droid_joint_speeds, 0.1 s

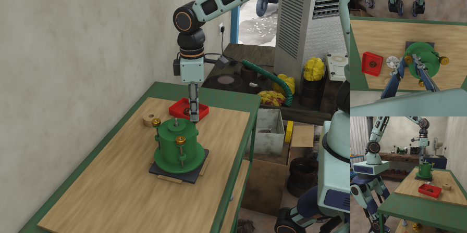R joints -46 19 -49 108 17 60 151, 464 33 176, 0 0 -100, -31 95 0, 25. Torso joints 375. Base. Camera 203 735 683, 35 -75 -57, -92 -37 -7

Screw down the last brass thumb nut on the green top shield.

[0.37, -0.10, 0.48, -0.01, -0.20, -0.04, -2.06, 0.74, 0.000, 0.000, 0.000, 0.00]
